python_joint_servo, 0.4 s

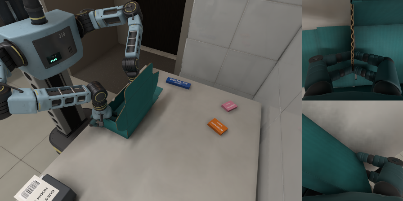R joints 98 33 -113 102 -87 71 25, 446 -102 -4, 0 0 -100, -74 -68 0, 15, tips 18 -17 107, 19 14 106, -19 13 106, -19 -12 106. L joints 108 31 -125 103 -95 57 -19, 508 125 5, 26 -1 -97, -2 -100 0, 0, tips 19 6 109, 19 -7 107, -19 -5 108, -19 5 108. Torso joints 583. Base. Camera 865 -425 684, -33 61 -72, 86 50 4
right.servo_j([1.710, 0.568, -1.964, 1.789, -1.514, 1.233, 0.442])
right.gripper.move(0.015)
right.move_thumb(0.018, -0.017, 0.107)
right.move_index(0.019, 0.014, 0.106)
right.move_middle(-0.019, 0.013, 0.106)
right.move_ring(-0.019, -0.012, 0.106)
left.servo_j([1.893, 0.544, -2.184, 1.802, -1.660, 0.986, -0.324])
left.gripper.move(0.000)
left.move_thumb(0.019, 0.006, 0.109)
left.move_index(0.019, -0.007, 0.107)
left.move_middle(-0.019, -0.005, 0.108)
left.move_ring(-0.019, 0.005, 0.108)
torso.move(0.583)
base.move(0.000, 0.000, 0.000)

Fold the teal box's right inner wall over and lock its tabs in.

right.servo_j([1.723, 0.568, -1.938, 1.757, -1.468, 1.267, 0.384])
right.gripper.move(0.018)
right.move_thumb(0.018, -0.019, 0.107)
right.move_index(0.019, 0.016, 0.106)
right.move_middle(-0.019, 0.015, 0.106)
right.move_ring(-0.019, -0.014, 0.106)
left.servo_j([1.880, 0.539, -2.192, 1.802, -1.677, 0.976, -0.311])
left.gripper.move(0.001)
left.move_thumb(0.019, -0.003, 0.101)
left.move_index(0.019, 0.007, 0.095)
left.move_middle(-0.019, 0.007, 0.098)
left.move_ring(-0.019, -0.007, 0.098)
torso.move(0.582)
